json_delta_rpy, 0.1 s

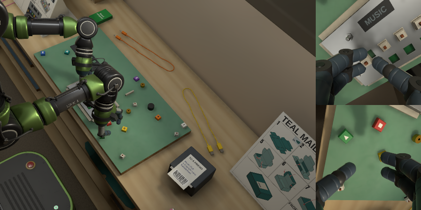R 390 -242 91, 27 3 -96, 87 42 26, 33, tips 0 -26 145, 12 24 146, -12 24 147. L 419 -12 71, 0 0 -100, -68 -73 -1, 7, tips 0 14 145, 12 -10 146, -12 -10 147. Base. Camera -7 -851 1215, 42 42 -80, 80 -60 10

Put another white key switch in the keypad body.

{"right": {"position": {"x": -2.5, "y": -18.3, "z": -6.2}, "rotation": {"roll": -0.7, "pitch": 3.4, "yaw": 7.3}}, "left": {"position": {"x": -0.5, "y": -0.4, "z": 0.2}, "grip": 0.00}}
